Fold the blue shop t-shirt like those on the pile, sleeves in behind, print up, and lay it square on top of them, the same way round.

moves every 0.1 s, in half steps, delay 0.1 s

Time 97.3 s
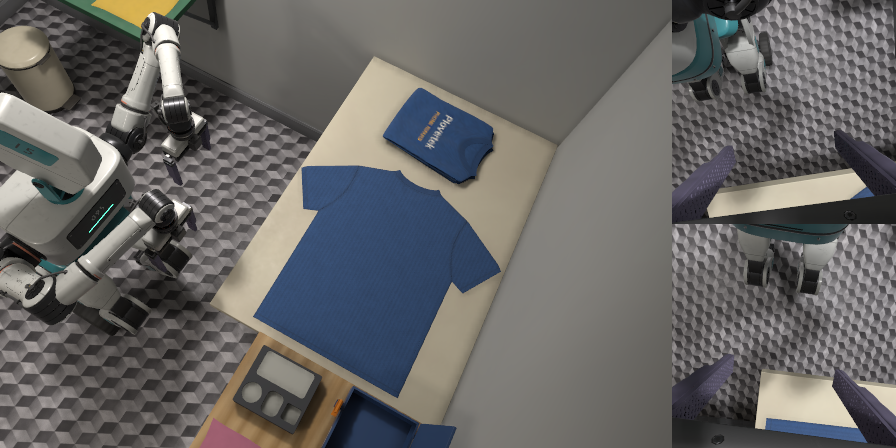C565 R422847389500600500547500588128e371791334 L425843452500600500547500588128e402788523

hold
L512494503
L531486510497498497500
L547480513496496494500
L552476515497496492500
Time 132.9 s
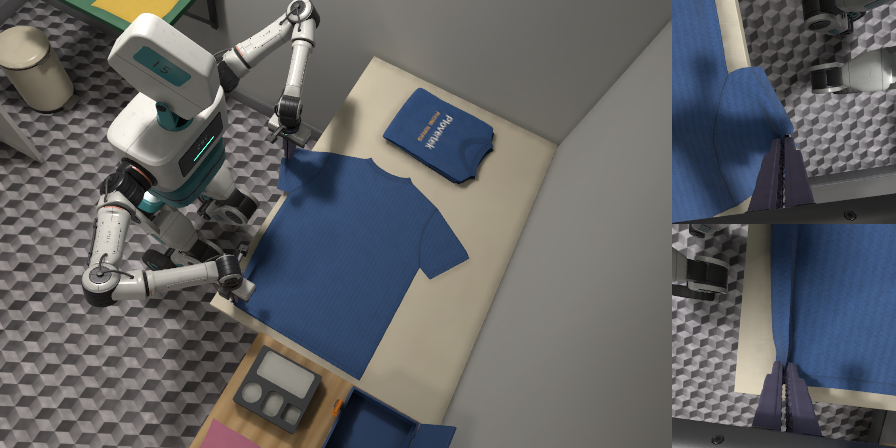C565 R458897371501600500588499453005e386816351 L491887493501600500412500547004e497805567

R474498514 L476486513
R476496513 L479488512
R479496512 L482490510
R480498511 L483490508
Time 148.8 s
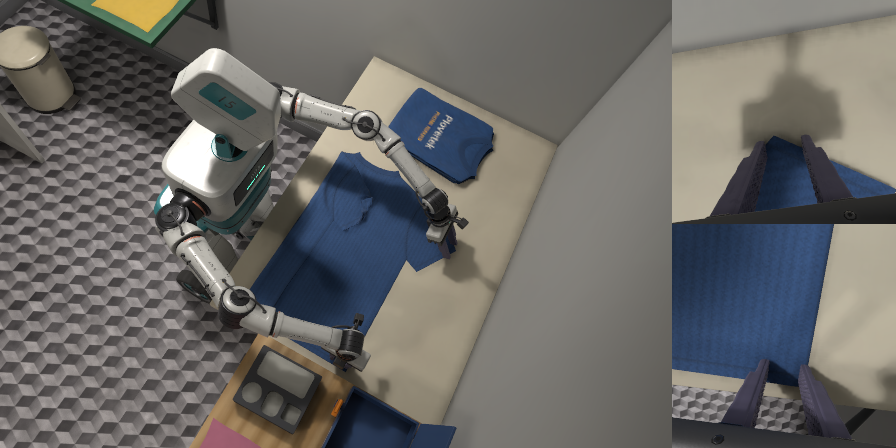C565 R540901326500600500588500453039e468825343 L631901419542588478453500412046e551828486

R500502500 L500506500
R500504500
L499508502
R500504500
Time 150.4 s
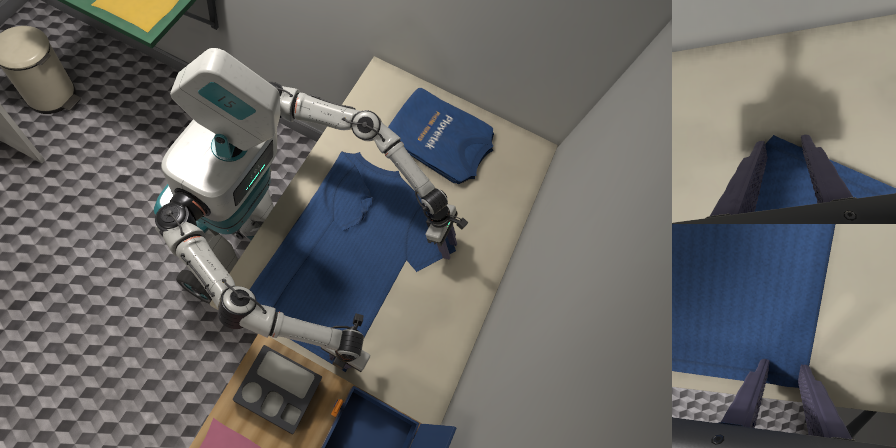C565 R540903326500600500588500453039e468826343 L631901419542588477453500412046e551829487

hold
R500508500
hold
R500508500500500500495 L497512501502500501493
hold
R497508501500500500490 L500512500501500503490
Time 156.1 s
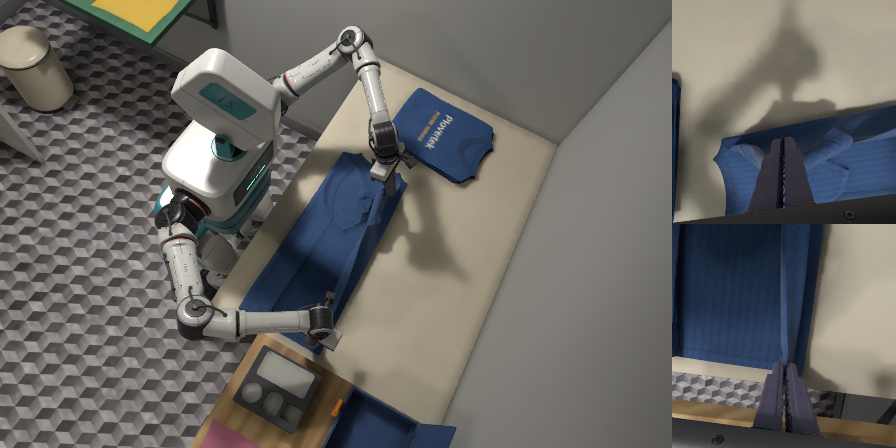C565 R519891337500600500588500453004e445816333 L572863450524596487453500412004e536792531

R487512505 L456548524502500505500e508526526
R489512506 L458546525502500505500e512532527
R490510507 L458546525502500505500
R490510507 L457544522503500503500
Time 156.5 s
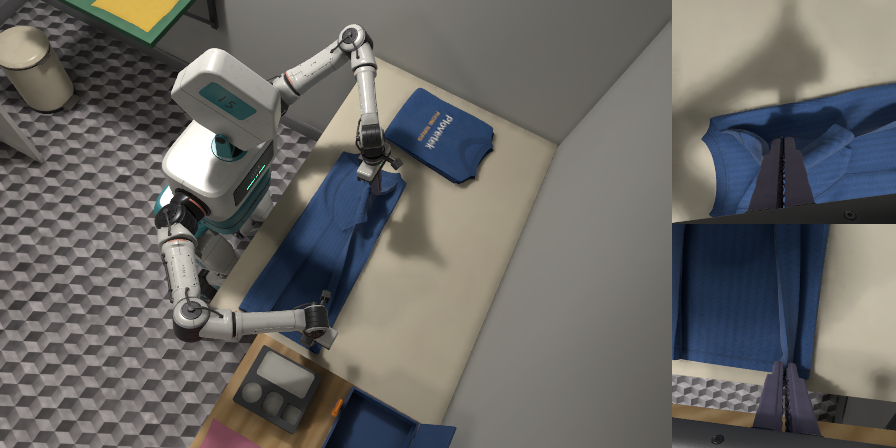C565 R517894339500600500588500453004e443816332 L562873456520597489453500412004e538797537

R489512506 L460544521503500503500
R489512506 L461542522502500505500
R490510507 L461540522502500505500e507522514
R490508507 L464538521503500503500e510528511
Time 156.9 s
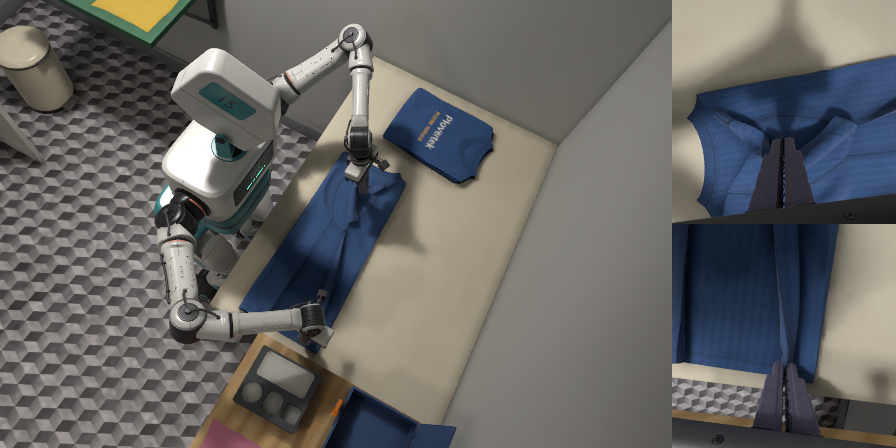C565 R514896340500600500588500453004e441817331 L553883460518598490453500412004e538801540

R491508505 L467538518503500503500e509524509
R492508503 L468536516502500505500
R492508503 L470532517503500503500
R492510503 L471530515503500503500
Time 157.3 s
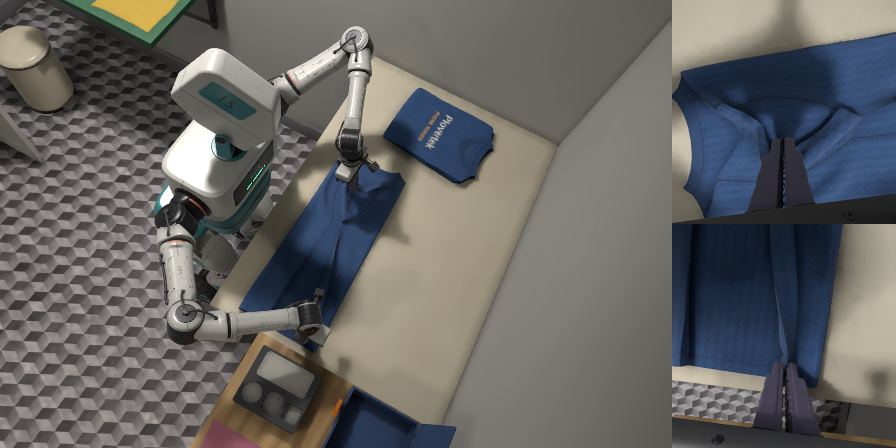C565 R512898341500600500588500453004e439818331 L546890464515599492453500412004e540805542

R494508504 L474528514e506520507
R494506504e496496500 L476526513501500503500e508528510
R494506504 L479524512501500503500e507522508
R494506504 L482522511501500503500
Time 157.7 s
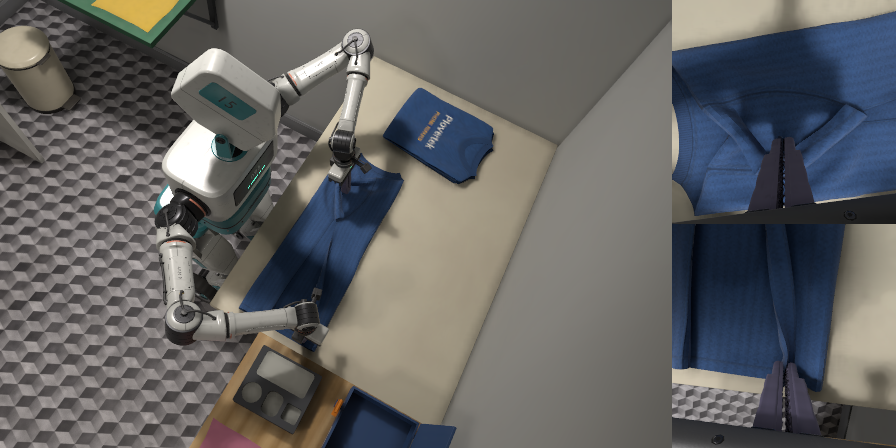C565 R511900342500600500588500453004e438818331 L541896467513599493453500412004e541810544

R495506502 L482518510
R497504501 L485514509502500501500
R497502501 L491508505
L497504501
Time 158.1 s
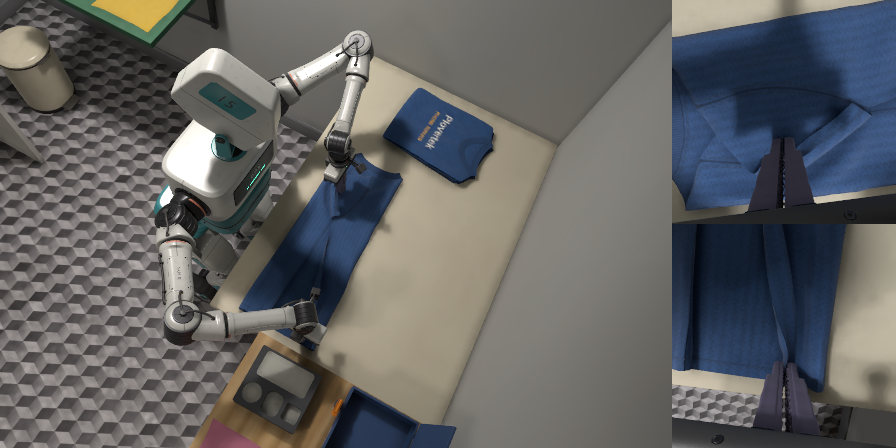C565 R510901342500600500588500453004e438818330 L538899468513599493453500412004e542811544

hold
hold
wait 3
R505496498 L518482490499500497500
R509492495 L537464482496500494500
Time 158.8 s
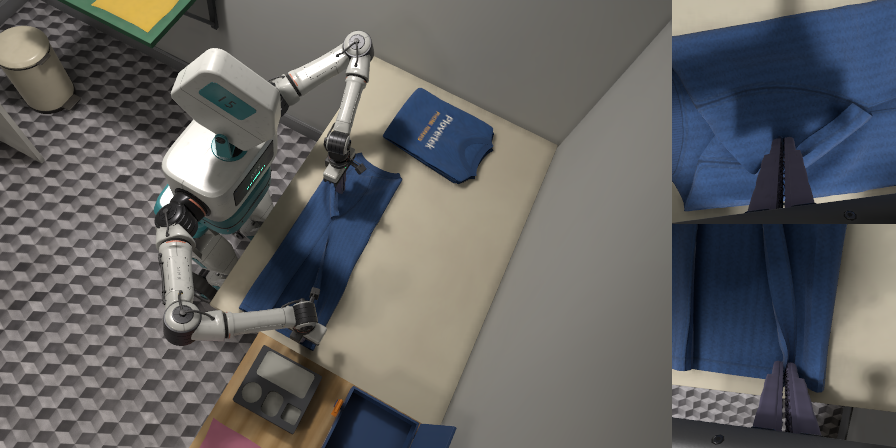C565 R511900342500600500588500453004e438818331 L539898468514599493453500412004e541810544

R510490493 L543456478494500493500
R511488494 L542458480495500491500
R511488494 L542458480495500491500
R511490494 L543458478495500491500
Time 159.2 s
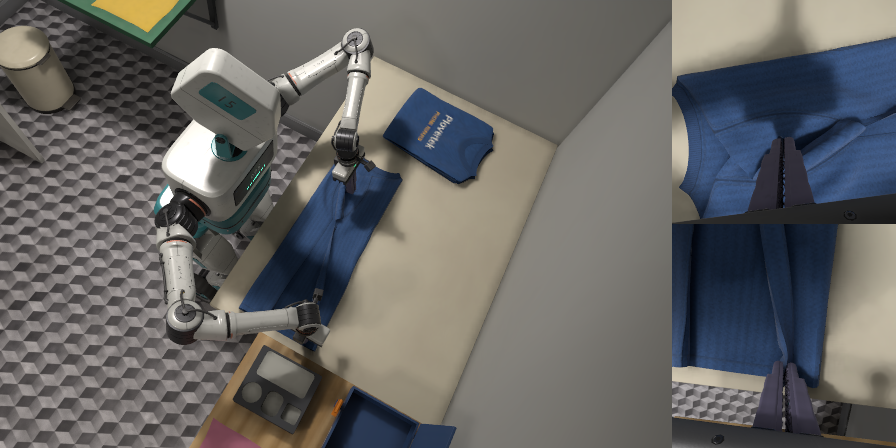C565 R513898341500600500588500453004e440817331 L549889463519598490453500412004e540808544

R511490494 L541460477495500491500e495482491
R510490493 L541462477495500491500
R510490493 L540462479495500491500
R511490494 L540462479495500491500
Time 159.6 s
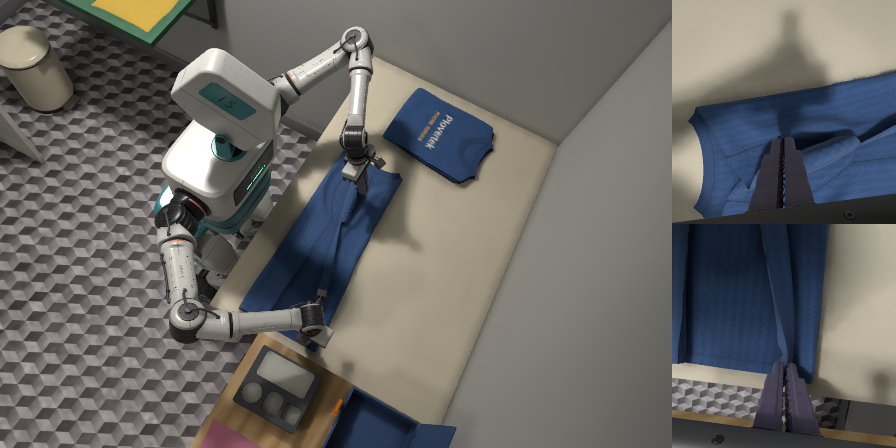C565 R515896339500600500588500453004e441817332 L558880458525596486453500412004e540805542

R511490494 L541460477496500489500
R511488494 L541458477496500489500
R512488492 L544456476494500489500
R512488492 L544454476494500489500
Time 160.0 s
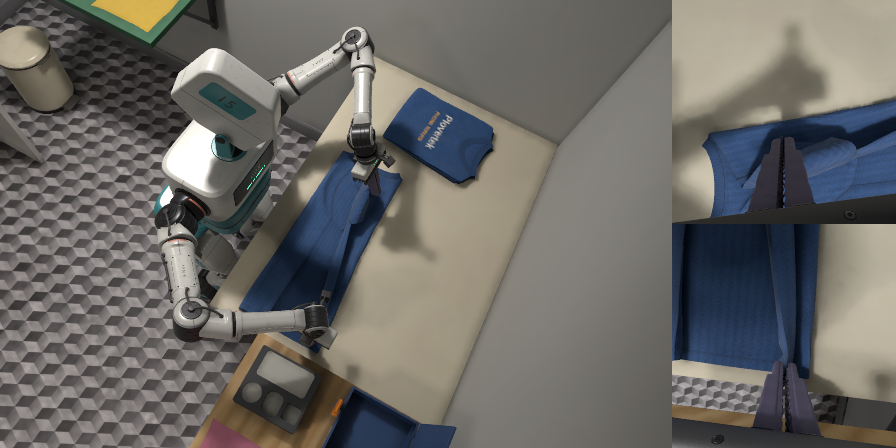C565 R518893338500600500588500453004e443816333 L567871453532593483453500412004e540803540

R511490494 L541458477493500490500e496486489
R511490494 L539462478493500490500e496486489
R511492494 L538472480494500489500
R511496494 L535482481494500489500
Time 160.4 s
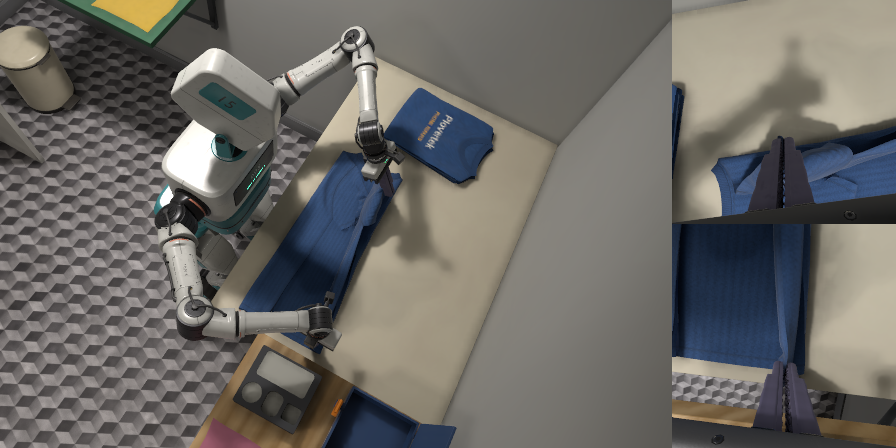C565 R520891337500600500588500453004e446815334 L576863449539590479453500412004e539800537

R510500493 L533492482495500491500
R510500493 L530496483496500494500
R509500495 L529498485496500494500
R508500497 L526500486496500494500
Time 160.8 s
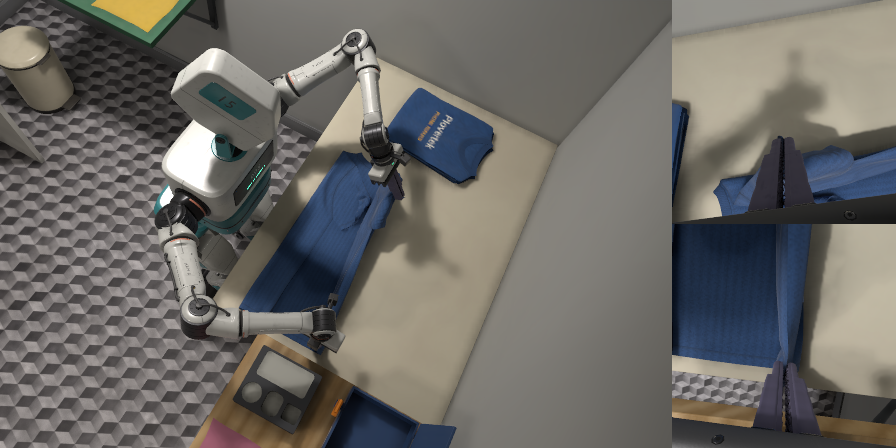C565 R522891336500600500588500453004e448816334 L583862445544587477453500412003e541801535

R505500498 L521500488496500494500
R503500497 L512502492498500495500
R501502498 L503506499
R497502501 L491512505502500501500
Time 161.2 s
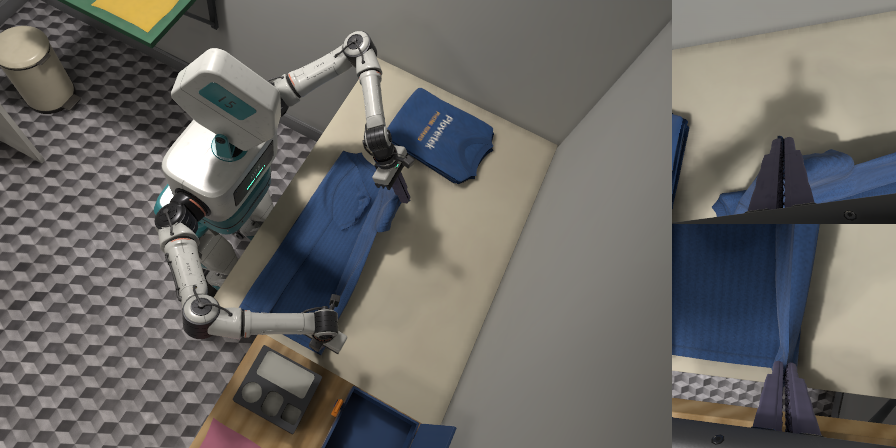C565 R523891335500600500588500453004e448816334 L586862443547585475453500412003e541802534

R494504504 L482520511501500503500
R491504505 L474530514502500505500
R488506508 L469538519e496504514
R486508507 L465540519503500503500
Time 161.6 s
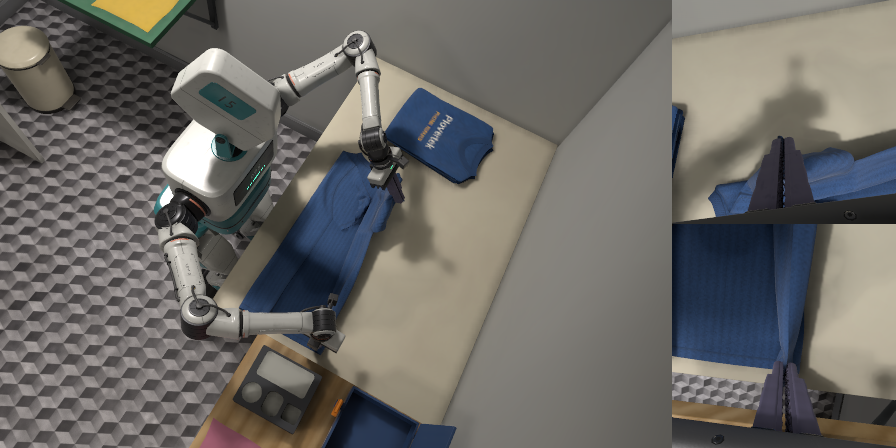C565 R521892336500600500588500453004e447816334 L580868446544586476453500412003e541803537

R483510508 L462542520503500503500
R485510509 L461546522502498505500
R486510507 L464544521
R486510507 L465540519503500503500
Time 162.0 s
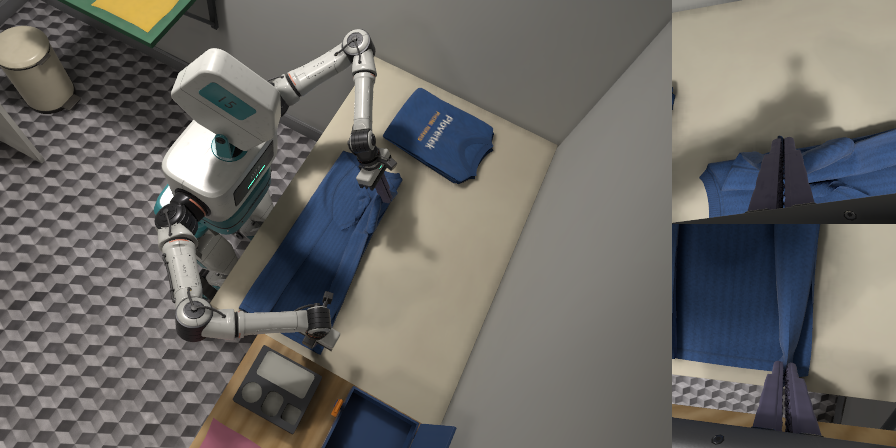C565 R518894338500600500588500453004e444817333 L572878451543588477453500412003e541806540

R488510508 L467536518504500506500
R489510506 L470534517504500506500
R489508506e490498498 L470534517502500505500
R488510508e492496498 L471532515502500505500
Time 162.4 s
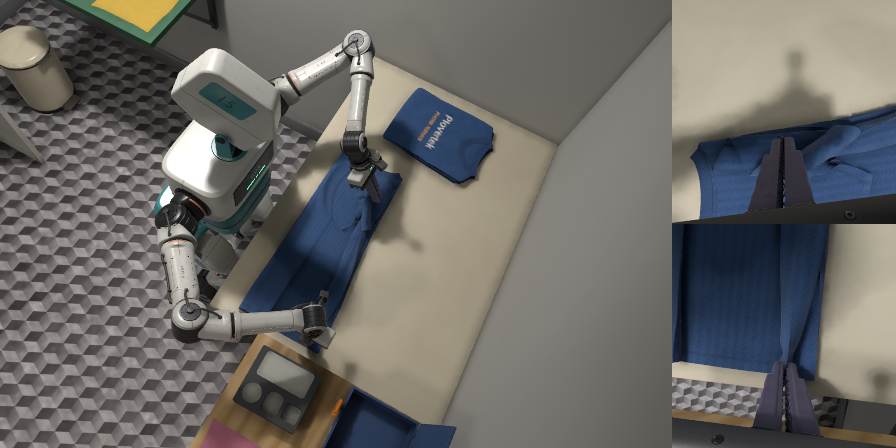C565 R515896339500600500588500453004e442817332 L565885454539590479453500412003e541808542

R490510508 L471532515502500505500
R489510506 L471534515504500506500
R489510506 L471532515e500502500
R489510506 L471530515503500503500e501506503
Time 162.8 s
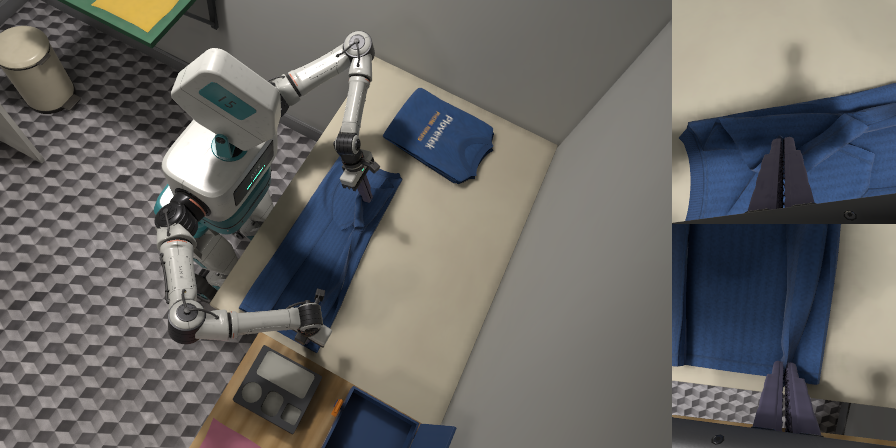C565 R513899341500600500588500453004e440817331 L559893458536591481453500412003e542810543

R489510506 L471530515504500506500e506520505
R490510507 L475530515e508530506
R494508504 L485520509501500503500e506520507
L494506504
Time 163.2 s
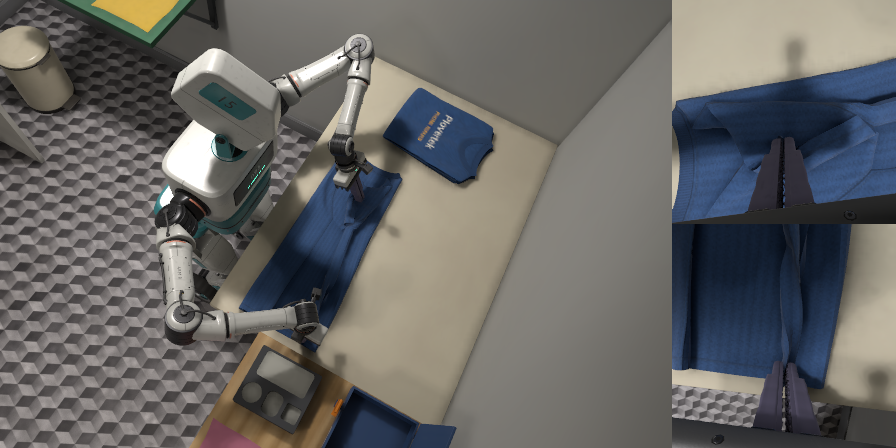C565 R511900342500600500588500453004e438818331 L554898460533593482453500412003e543814544

hold
L500500500
hold
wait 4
R503494497 L512478492
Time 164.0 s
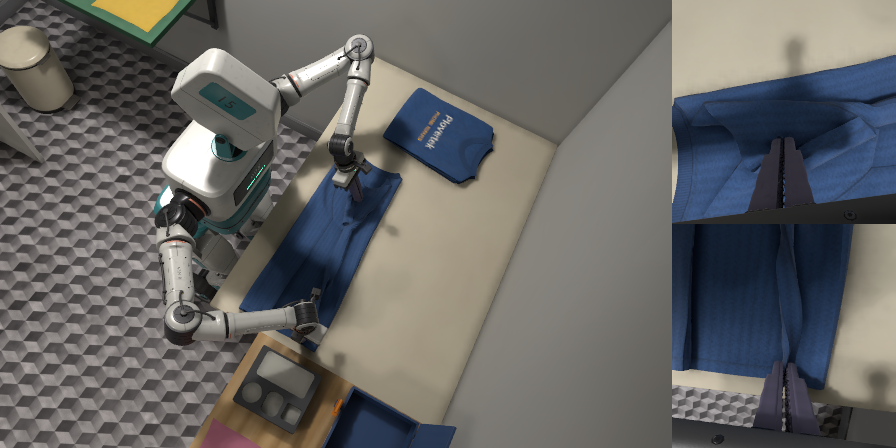C565 R511901342500600500588500453004e438818331 L554898461533593482453500412003e543814544

R509490495 L525458485499500497500
R511488496 L528448482
R511488496 L530448483498500495500
R510486493 L530450483
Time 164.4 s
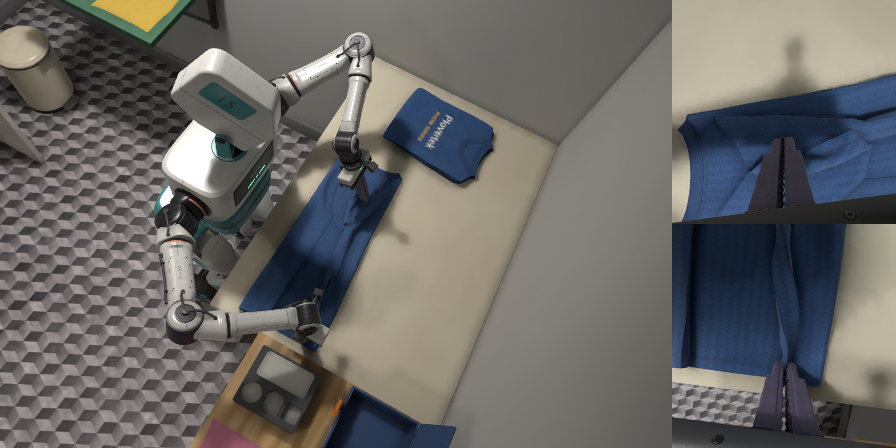C565 R513898341500600500588500453004e439817331 L559888457535592482453500412003e542811543

R510486493 L531452481497500497500
R511488494 L531454481497500497500
R511490494 L532454484498500495500e495480491
R511490494 L532454484e494476489
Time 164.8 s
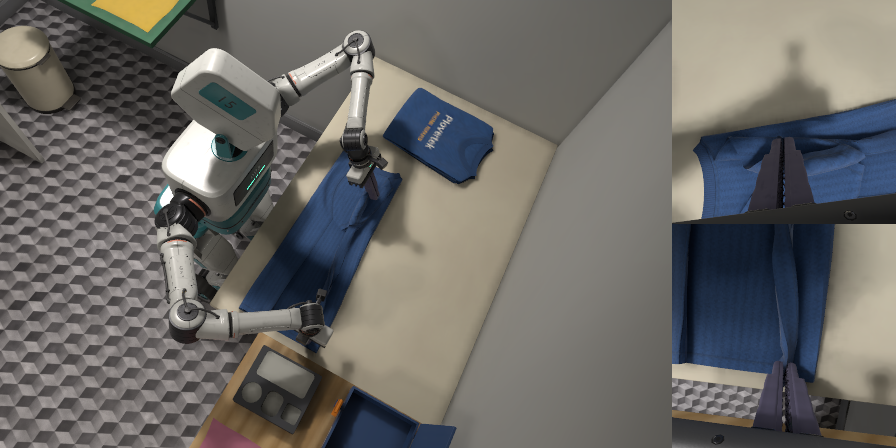C565 R515895340500600500588500453004e441817332 L566878453537591480453500412003e541808541

R511490494 L533454482497500497500
R512488492 L533452480497500497500
R512488492 L533452480498500495500
R512488492 L535450481498500495500
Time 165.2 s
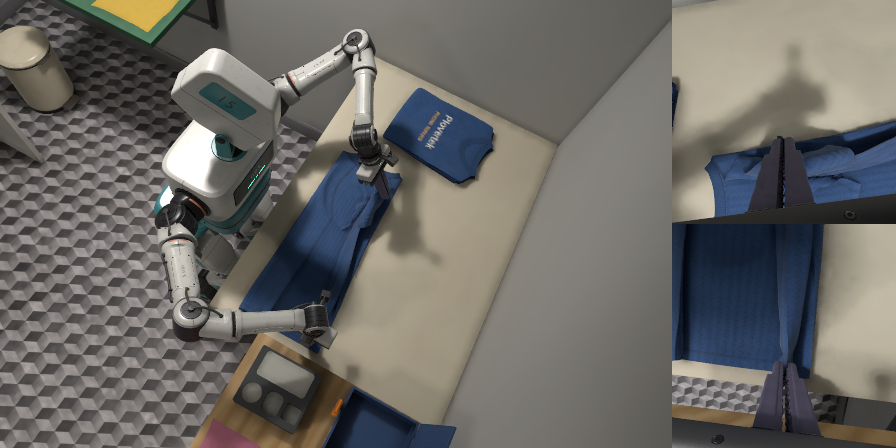C565 R518893338500600500588500453004e443816333 L573867449540589479453500412003e541804539

R511488494 L537448482498500495500
R512488492 L537450482498500495500
R512490492 L535458481498500495500
R512492492 L535470481498500495500
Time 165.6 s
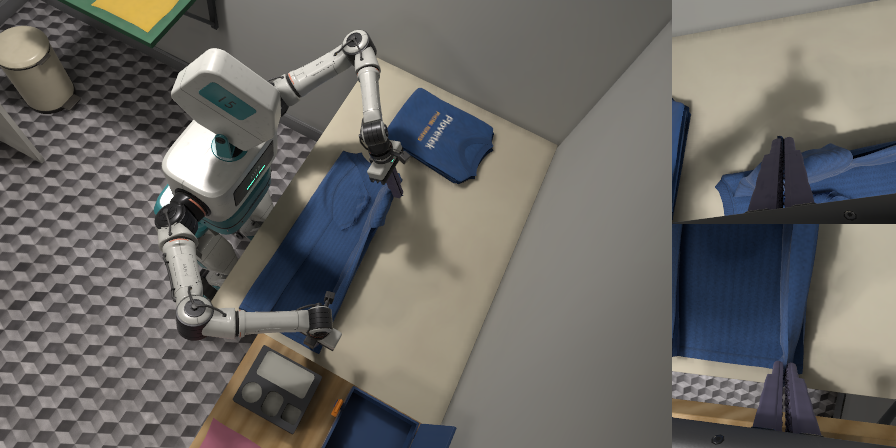C565 R520890337500600500588500453004e446815334 L581857445543588478453500412003e541801535

R514496493 L535480481497500497500
R514498493 L533490482497500497500
R512500492 L530496483e503494479
R511500494 L530500483
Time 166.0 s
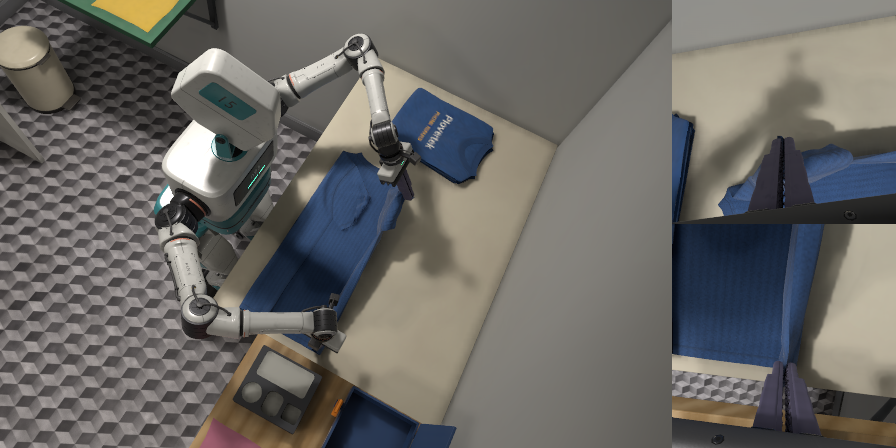C565 R523890335500600500588500453004e448816335 L588854441544587476453500412003e542801530

R511500494 L530500483
R511500494 L529502485
R512500492 L529500485
R511500494 L526500486
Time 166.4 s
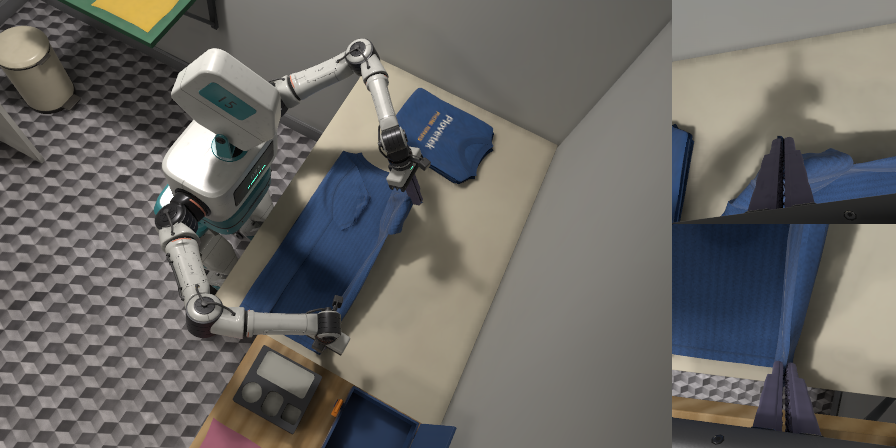C565 R526890334500600500588500453004e451816336 L595854438544586476453500412003e544801526

R511502494 L526502486
R511502494 L526502486
R510502493 L524504487
R506502496 L515502491
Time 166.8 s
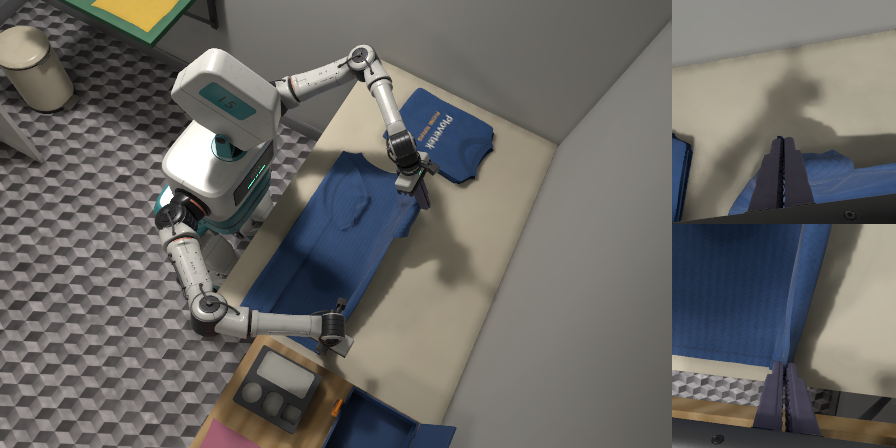C565 R528890333500600500588500453004e453817336 L600855435544586476453500412003e545802521

hold
hold
hold
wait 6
R495500502 L488500508
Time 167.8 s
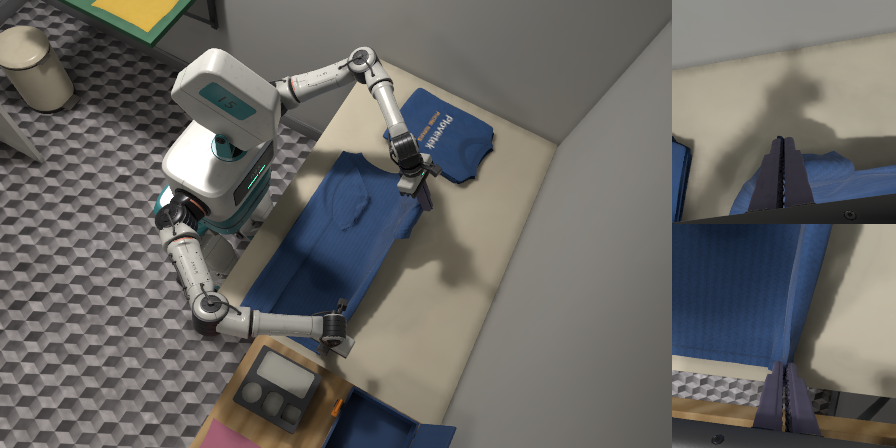C565 R528890332500600500588500453004e454817337 L601855435545586476453500412003e545802521

R491500505 L473502516
R490500507 L467502520
R490500507 L469504519
R489500504 L470508517501500503500
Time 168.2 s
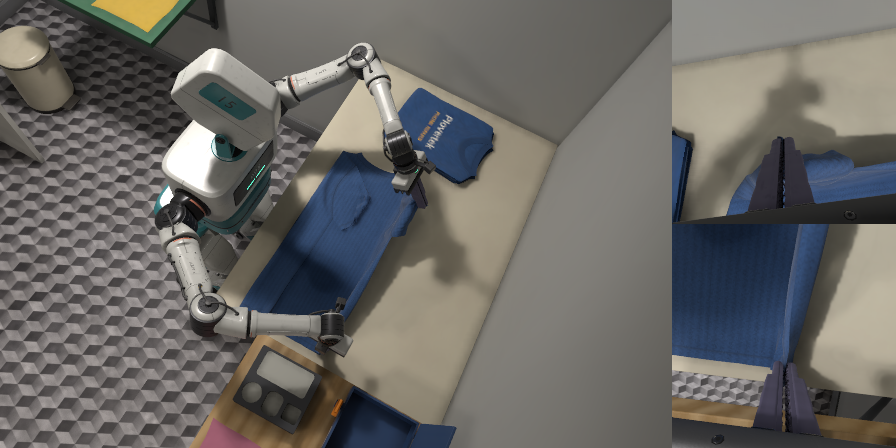C565 R527890334500600500588500453004e452817336 L596855438545586476453500412003e544802526

R489500504e490492498 L468508516
R489502504 L469508514
R490500507 L471510515
R490502507 L473512516e492496518
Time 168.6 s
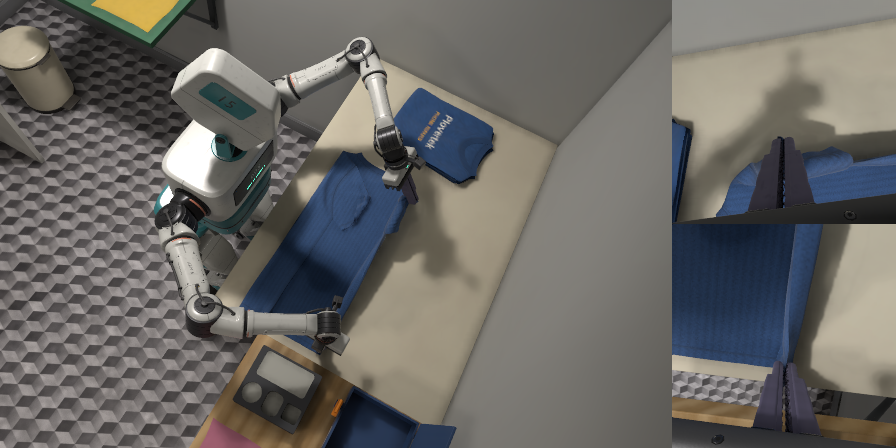C565 R524890335500600500588500453004e449815335 L589857441544586476453500412003e543802531

R491500505 L473512516
R489502504 L472512513
R489502504 L474518514501500503500
R490504507 L474522514503500503500
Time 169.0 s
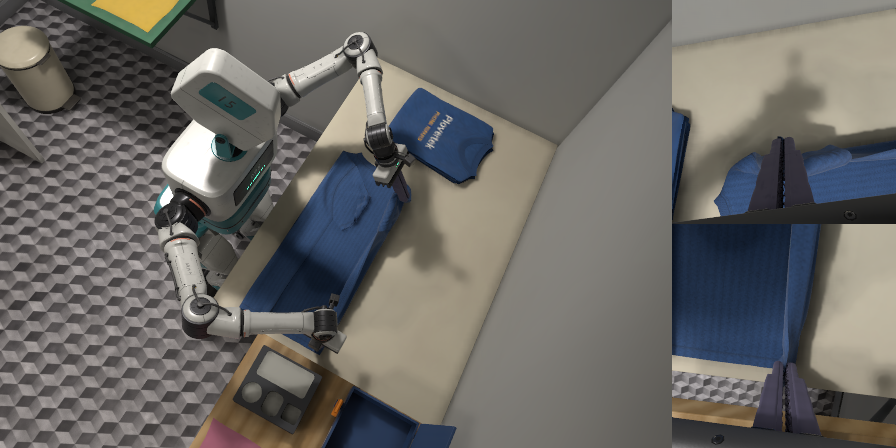C565 R522891336500600500588500453004e447815334 L583860444544587476453500412003e542802535

R491504505 L474524514503500503500
R489506504 L474528514503500503500
R489506504 L475532515503500503500
R490506507 L475532515503500503500
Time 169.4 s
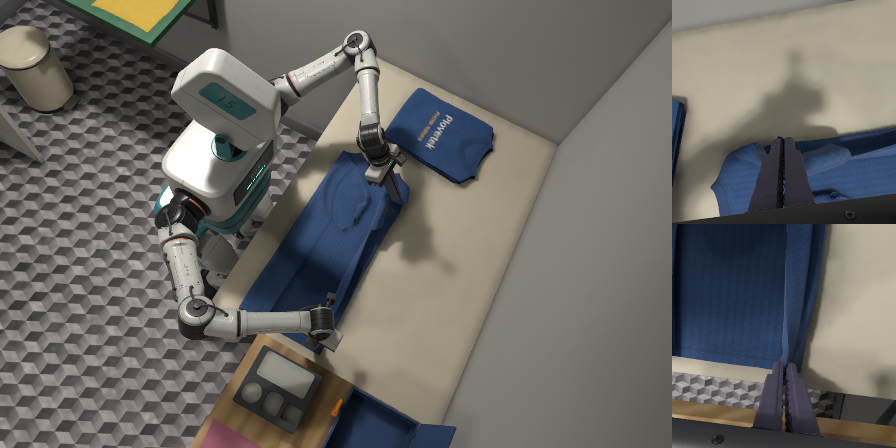C565 R520892337500600500588500453004e445816333 L577866447542588478453500412003e541804537

R490508507 L476534513
R491508505 L474534512501500503500
R491508505 L474534512500500504500
R491508505 L476534513
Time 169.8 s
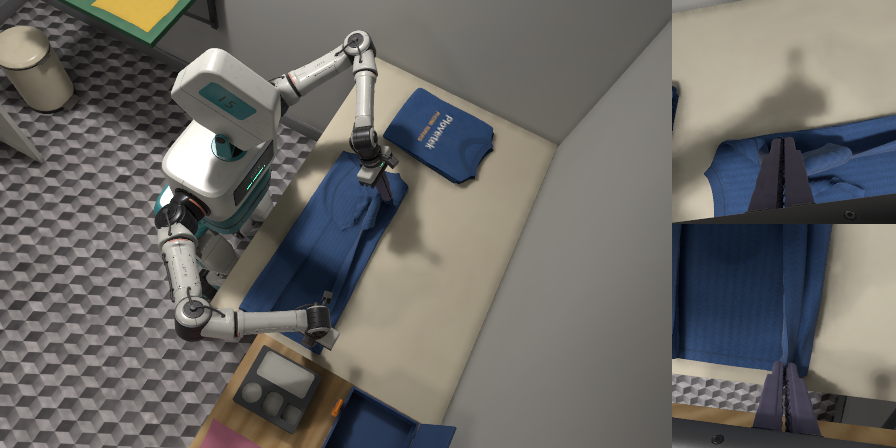C565 R518894338500600500588500453004e443816333 L572873450540589479453500412003e542807540

R490508507 L476534513503500503500e499504506
R490508507 L476530513e498502504
R491508505 L477528511503500503500e500506504
R491508505 L477530511e502508505
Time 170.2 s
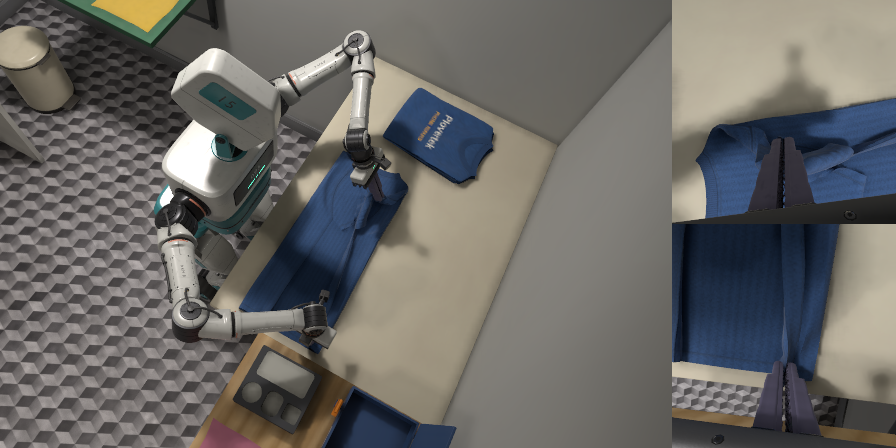C565 R516895339500600500588500453004e442817332 L567880453538590480453500412003e542808541

R491508505 L477530511501500503500
R489508504 L476530513501500503500
R489508504 L478532514503500503500
R491508505 L479532512
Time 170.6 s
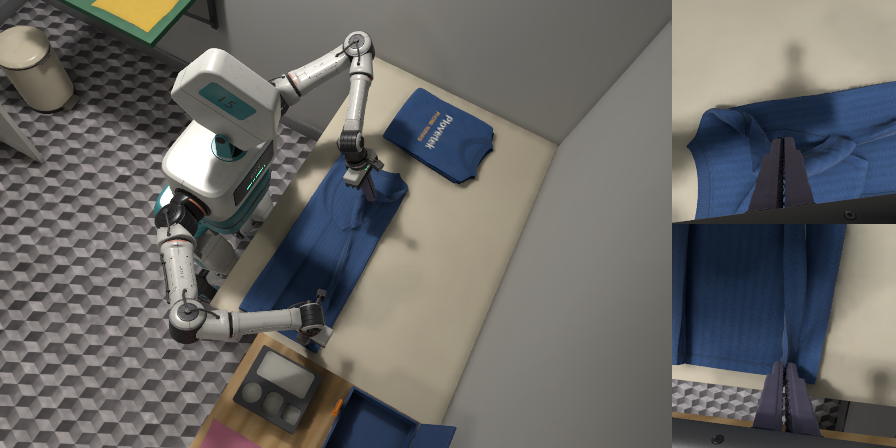C565 R514897340500600500588500453004e440817331 L562886456536591480453500412003e542811542

R491510505 L477530511501500503500
R491510505 L479530512501500503500
R491510505 L479532512503500503500
R491510505 L479532512
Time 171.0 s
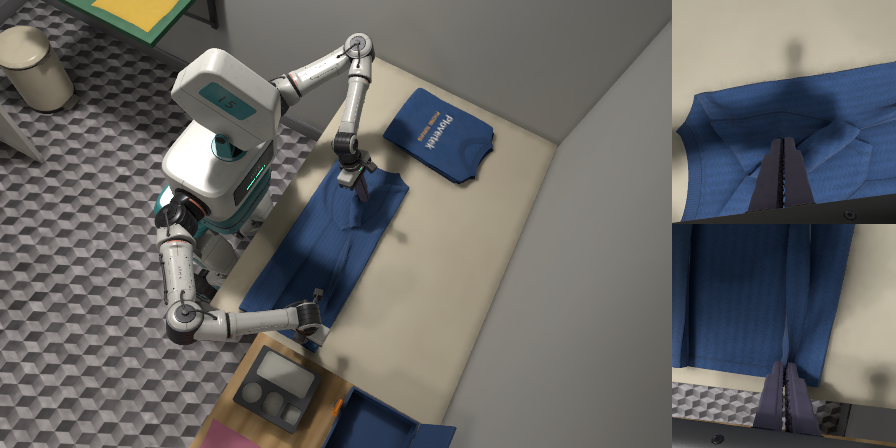C565 R512899341500600500588500453004e439818331 L557893458535592482453500412003e543813543

R491508505 L480528511501500503500
L486518507e500500500
R497502501
hold
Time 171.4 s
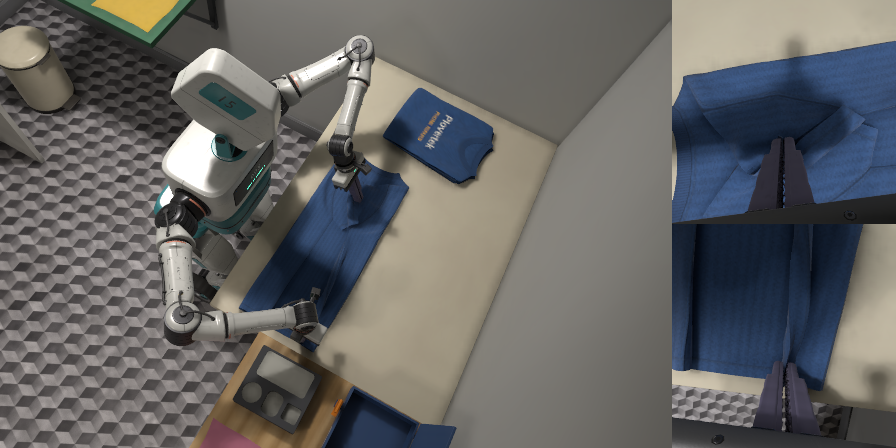C565 R510900342500600500588500453004e438819330 L553898460533593482453500412003e543814543

hold
hold
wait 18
R497500503500500500510 L500500500500500500510
R491500505500500500516 L500500500500500500514
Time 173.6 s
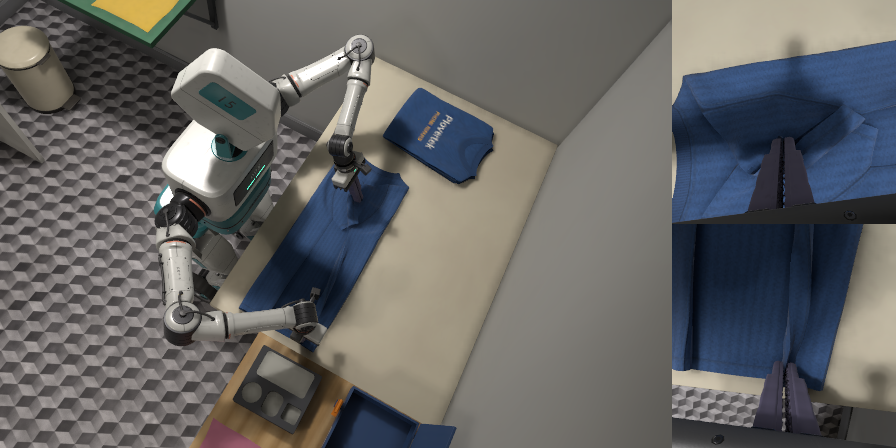C565 R510900342500600500588500453004e437819330 L553898460533593482453500412003e543814543

R491500505
R491500505500500500511 L500500500500500500517
R494500504
R495500502
